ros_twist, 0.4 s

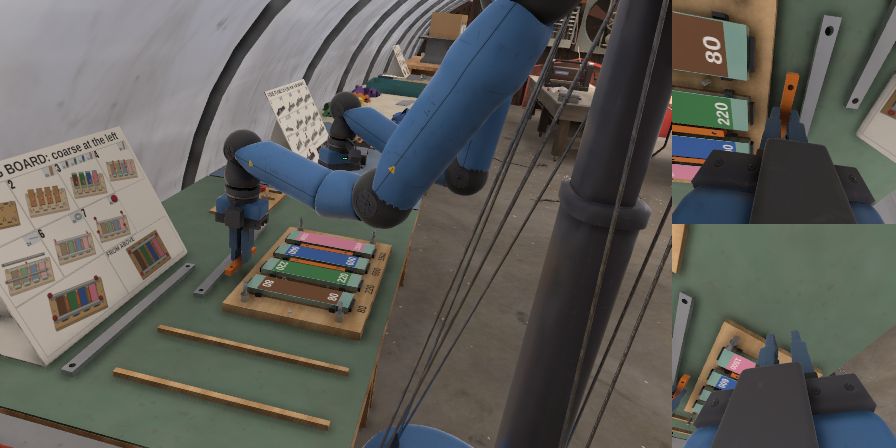R 400 -298 94, 2 0 -100, -71 -70 -1, 22. L 524 9 45, 0 0 -100, 100 -4 0, 13. Base. Camera 150 913 530, 18 -91 -38, -97 -23 9

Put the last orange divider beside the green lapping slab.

right_twist: {linear: {x: 0.000, y: 0.000, z: 0.000}, angular: {x: 0.00, y: 0.00, z: 0.00}}
right_gripper: {position: 0.021}
left_twist: {linear: {x: -0.101, y: 0.021, z: 0.077}, angular: {x: 0.00, y: 0.00, z: -1.04}}
left_gripper: {position: 0.000}
cmd_vel: {linear: {x: 0.000, y: 0.000}, angular: {z: 0.000}}
